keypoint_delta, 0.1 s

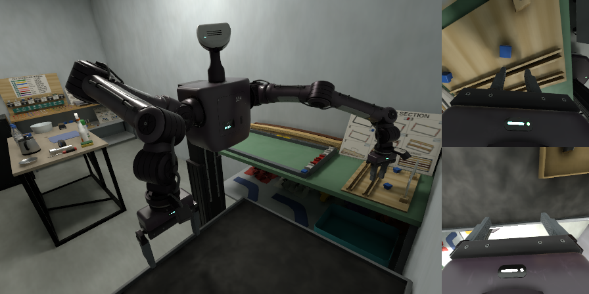R -142 400 372, 0 100 0, -73 0 -69, 110. L 662 586 852, 0 100 0, -96 0 -28, 40. Base. Camera 1441, -4 40 91, 100 9 0

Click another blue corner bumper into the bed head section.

R502500500499499501499499500 L502501500499499500499499500 B532503500
